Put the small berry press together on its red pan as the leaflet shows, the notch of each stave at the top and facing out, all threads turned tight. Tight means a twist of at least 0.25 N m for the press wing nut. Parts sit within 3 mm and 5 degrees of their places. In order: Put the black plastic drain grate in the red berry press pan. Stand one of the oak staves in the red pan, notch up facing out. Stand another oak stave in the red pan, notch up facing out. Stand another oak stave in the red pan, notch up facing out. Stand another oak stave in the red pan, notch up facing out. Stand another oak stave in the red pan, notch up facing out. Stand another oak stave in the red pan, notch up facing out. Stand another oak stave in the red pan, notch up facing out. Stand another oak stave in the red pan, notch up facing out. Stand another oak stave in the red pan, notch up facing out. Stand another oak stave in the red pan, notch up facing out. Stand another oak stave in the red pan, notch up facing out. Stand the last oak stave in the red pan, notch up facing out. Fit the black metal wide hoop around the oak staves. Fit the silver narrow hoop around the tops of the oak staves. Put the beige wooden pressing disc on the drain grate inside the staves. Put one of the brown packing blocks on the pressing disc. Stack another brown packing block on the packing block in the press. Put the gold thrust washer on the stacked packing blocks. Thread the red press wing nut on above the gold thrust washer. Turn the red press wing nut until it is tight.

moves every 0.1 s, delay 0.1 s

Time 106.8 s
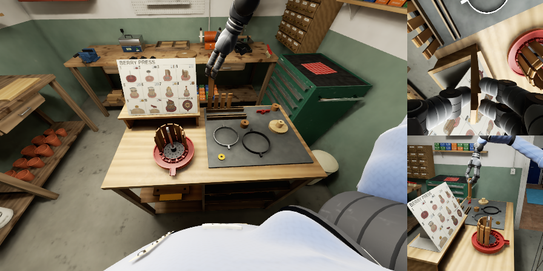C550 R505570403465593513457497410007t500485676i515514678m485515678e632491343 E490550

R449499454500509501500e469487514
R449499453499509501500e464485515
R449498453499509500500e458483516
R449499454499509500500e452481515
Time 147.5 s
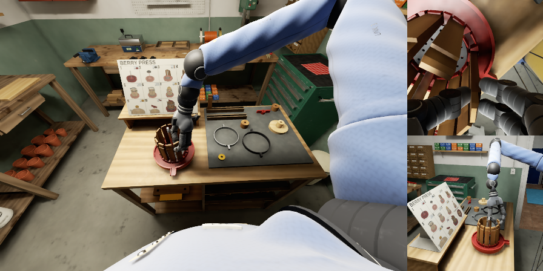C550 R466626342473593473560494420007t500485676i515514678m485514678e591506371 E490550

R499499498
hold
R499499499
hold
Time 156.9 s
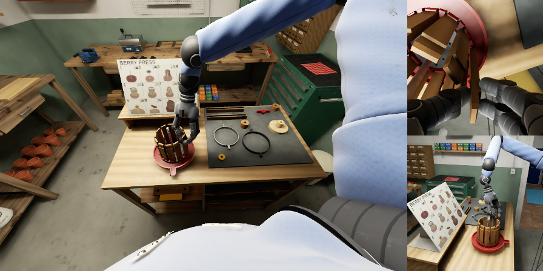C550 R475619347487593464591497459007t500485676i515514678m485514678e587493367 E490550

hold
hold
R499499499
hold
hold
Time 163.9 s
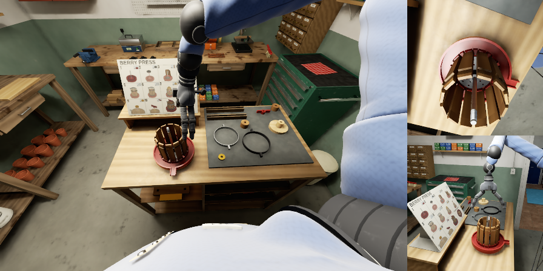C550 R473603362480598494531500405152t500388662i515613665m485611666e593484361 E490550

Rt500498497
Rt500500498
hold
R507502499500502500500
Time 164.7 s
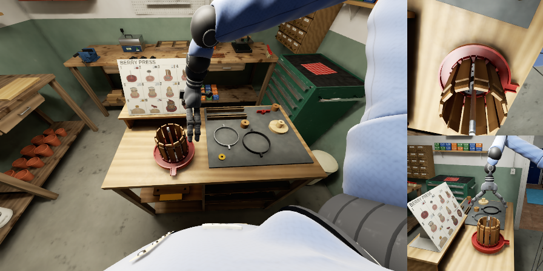C550 R484606362477597495522500402152t500381656i515617661m485619660e611491357 E490550

R551516498499515506500e568522470
R547514498499516506500e566528467
R545514498499516506500e565533464
R545514498499516506500e564536460
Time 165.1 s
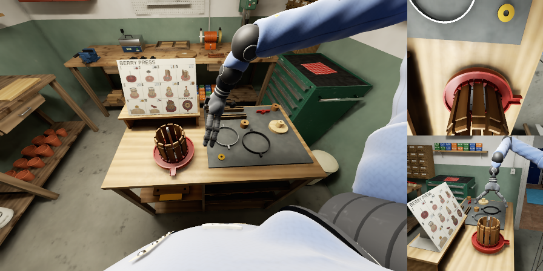C550 R502613362468595499502500400152t500381656i515617661m485619660e632498347 E490550

R544514498500516506500e561537456
R543514499501516506500e558538452
R542513498501516506500e553540449
R540512498501515506500e551541445
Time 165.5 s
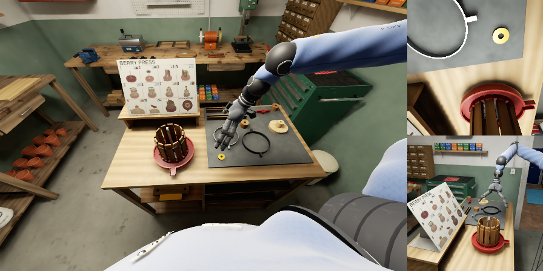C550 R521619362460591508478499402152t500381656i515617661m485619660e657513329 E490550

R539513498502515506500e545540442
R540513499503515505500
R540512499503515505500
R540512498502515505500
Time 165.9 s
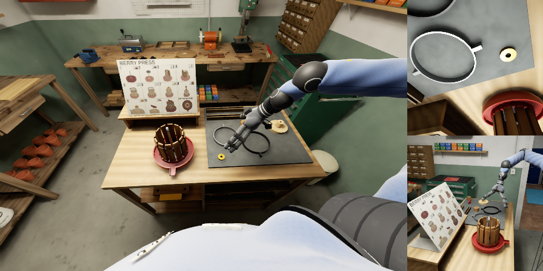C550 R539625362454587520457498410152t500381656i515617661m485619660e676529306 E490550

R541513498503515505500
R541513498503514504500
R541513498503514504500
R542513499504514504500e512542426
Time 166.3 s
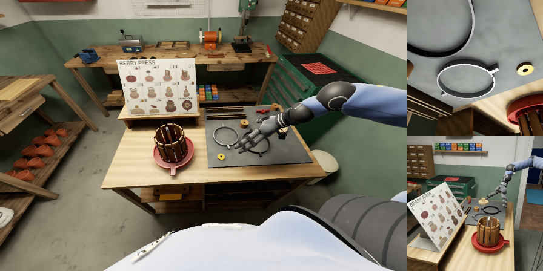C550 R559632362454582534437497422152t500381656i515617661m485619660e689551271 E490550

R544514499504513504500e507542425
R547515499504512504500e501541425
R542516498503510502500e499528438
R529515499502506501500e498513460
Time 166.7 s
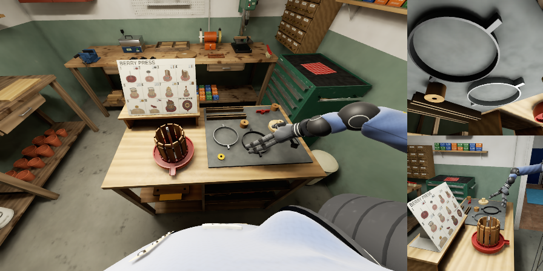C550 R576638362456578545425496434152t500381656i515617661m485619660e691564248 E490550

R515512500
R505506500
hold
hold
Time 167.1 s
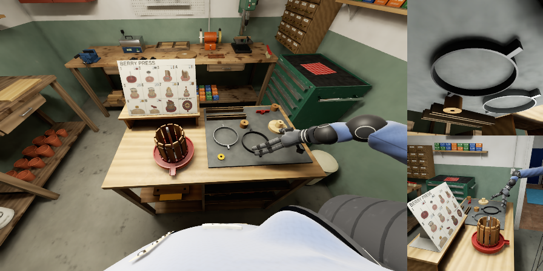C550 R584643363457576548422496437152t500381656i515617661m485619660e690567238 E490550

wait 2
R499498499
hold
R499498500
hold
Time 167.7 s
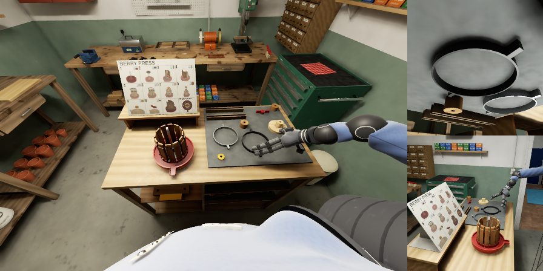C550 R584643363457576549422496437152t500381656i515617661m485619660e690567238 E490550

hold
hold
R496503502504501503500e499500490
R491508506508501507500e499499485
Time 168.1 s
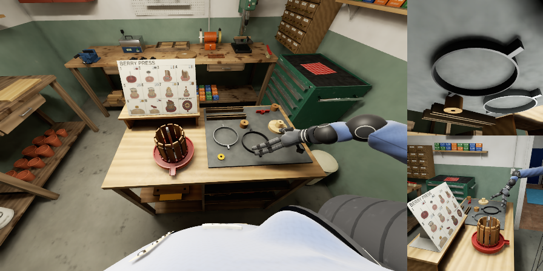C550 R584644363456575550422496438152t500381656i515617661m485619660e690567238 E490550

R488514510512500511500e498505481
R486517513515500514500e497512482
R489518512515501513500e498507491
R492518508512501510500e501497504
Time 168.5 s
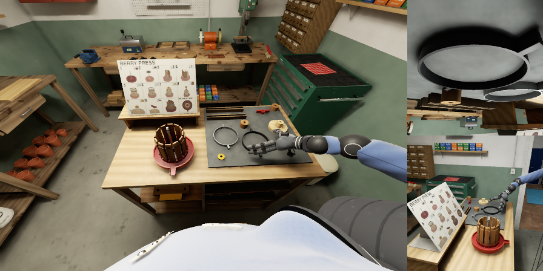C550 R579649369447559560422494437152t500381656i515617661m485619660e690568235 E490550

R496518503507501506500e503486515
R497517501e503485521
R498510499e501491514
R499502499501500500500
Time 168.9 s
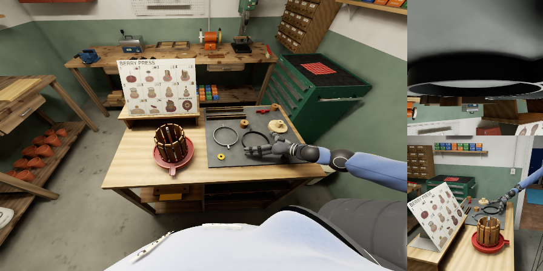C550 R577657370444551565422494437152t500381656i515617661m485619660e691562242 E490550

hold
hold
R498499500e500497504
R497500501501500500500e501494507
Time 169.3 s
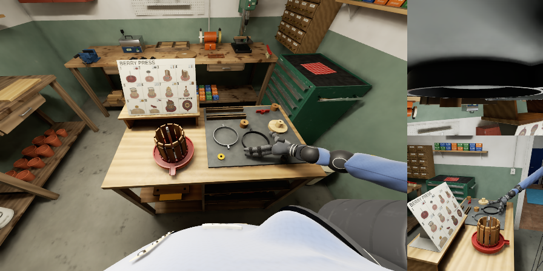C550 R577657371444550566422494437152t500381656i515617661m485619660e691562243 E490550

Re500495507
hold
hold
hold
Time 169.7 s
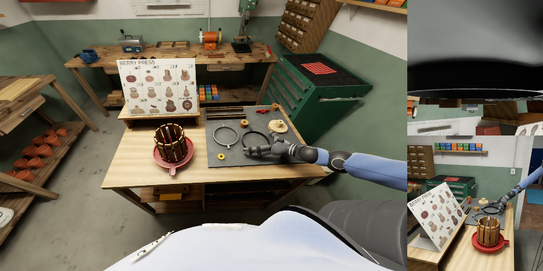C550 R577657371443550566422495437152t500381656i515617661m485619660e691560245 E490550

Rt500509509i500494506
Ri500493507
Rt500518513i500486509
Rt500512509i500483510
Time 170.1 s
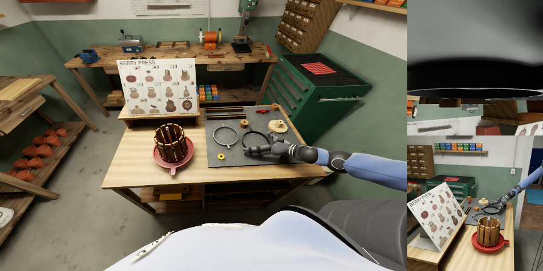C550 R577657371443550566422495437152t500389664i515613666m485619660e691560245 E490550

Rt500521512i500483509
Rt500522511i500486507
Rt500522510i500489505
Rt500523509
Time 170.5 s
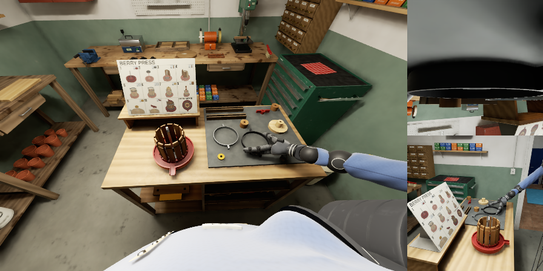C550 R577657371443550566422495437152t500413678i515594676m485619660e691560245 E490550

Rt500523508i500489505
Rt500524507i500484507
R499499499t500524506
Rt500524506i500480508
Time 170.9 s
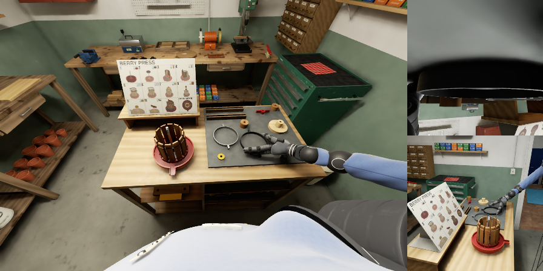C550 R577657371444550566422496437152t500422683i515602673m485619660e691560245 E490550

Rt500524506
Rt500524505
R498497499e500495503
R498485499e501489498
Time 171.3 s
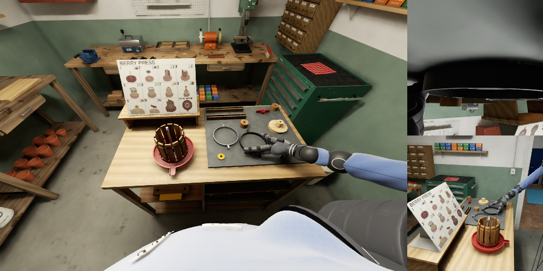C550 R577657371444550566422496437152t500427685i515606670m485619660e691560245 E490550

R496470499499499501500e501488490
R490456498500495500500e500493484
R481449498500490500500
R468453497500486500500
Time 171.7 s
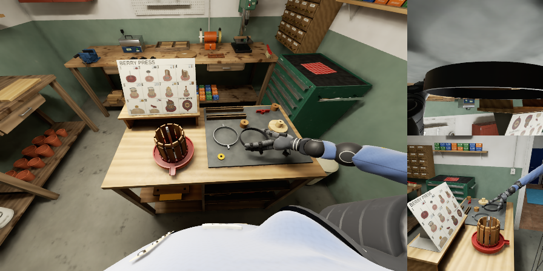C550 R574643371441550563425495434152t500428685i515606670m485619660e691556242 E490550

R457462497500483500500
R449470497500481500500
R447475497500480501500
R445477496500479501500
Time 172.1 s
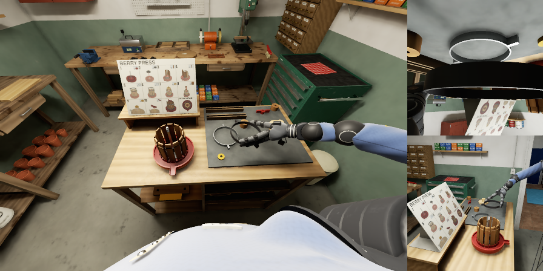C550 R555628369427550547444495417152t500428685i515607670m485619660e691554252 E490550

R445477495500479500500
R446477496500478500500
R445477496500477500500e484485566
R445477496500477500500e478482569
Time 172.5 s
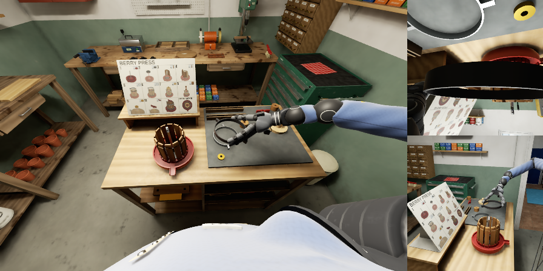C550 R532619367416550521473495404152t500428685i515607669m485619660e687549278 E490550

R445476497500477500500e472479571
R446478496500478500500e469479568
R447478496500479501500e464479565
R448477495501479501500e460478562
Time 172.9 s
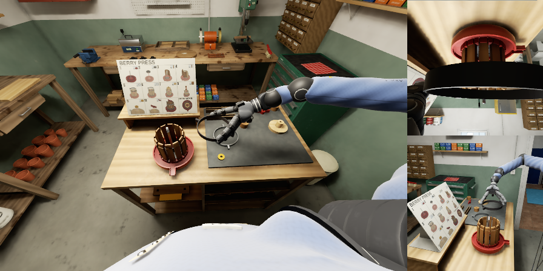C550 R509610365414550493505495400152t500428685i515607669m485619660e676540308 E490550

R448478495501479500500e455482561
R447479496500480500500e454493558
R446478496500481500500
R447478496500482500500
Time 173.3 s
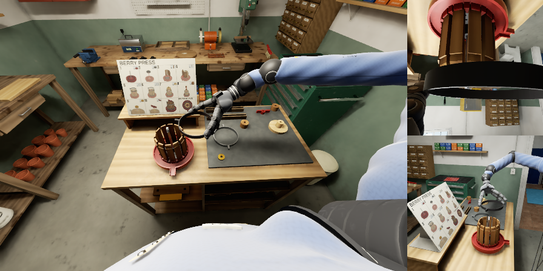C550 R487602363420550467535495407152t500428685i515607669m485619660e656533335 E490550

R445477495500482501500
R445482494500483501500e437486545
R445487494500484500500e436484541
R456505496501488500500
